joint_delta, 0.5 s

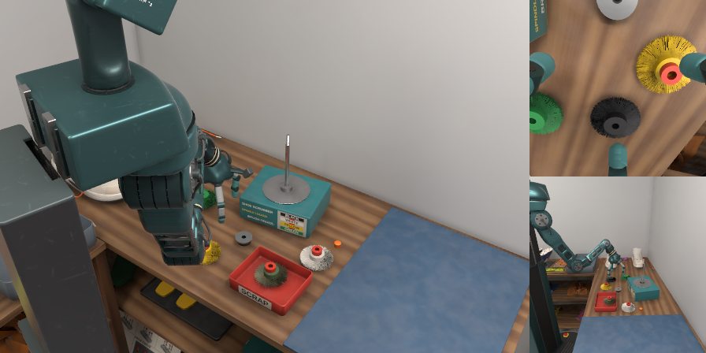R joints -55 22 98 -29 -91 -141, 382 338 906, 0 -1 -100, -99 -13 0, 109, tips 0 -63 153, 54 31 153, -54 31 153. Torso joints 703. Base. Camera -193 -639 1839, 48 64 -60, 80 -60 0

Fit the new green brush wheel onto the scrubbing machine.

R460670137486665610501t500500500i500500500m500500500 B500500500
